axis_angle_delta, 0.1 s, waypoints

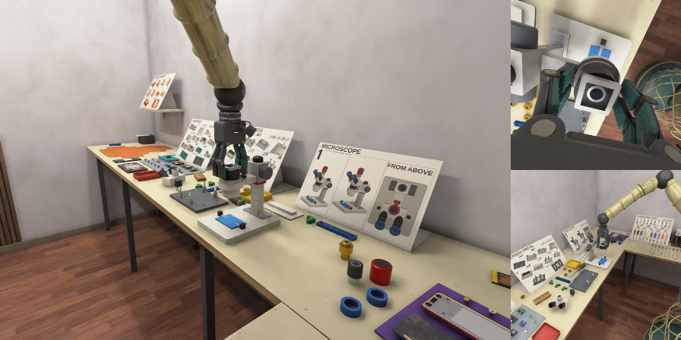R 780 -206 188, 1 1 -100, -100 3 -1, 68. Base. Camera 299 -826 393, 66 70 -25, 73 -68 2

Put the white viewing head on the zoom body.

position: 0.0 0.1 2.7; rotation: -0.67 -0.74 0.03 0.7
base: 0.0 0.0 0.0
